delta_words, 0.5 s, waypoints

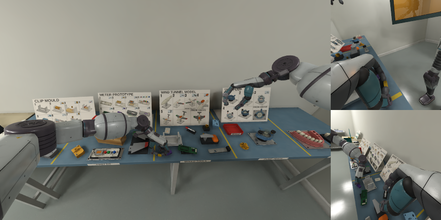R 364 342 495, -29 91 -30, -72 0 70, 34, tips 21 31 153, 30 86 154, 6 86 154. L -34 678 395, 6 92 -39, -99 11 11, 10, tips 24 -35 134, 26 -76 136, 9 -55 92. Base. Camera 688, 0 61 79, 100 0 0

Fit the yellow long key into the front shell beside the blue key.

R right 0 close 1t500500500 L right 0 ccw 1 close 3t500498499i500501498m500501493 B500500500
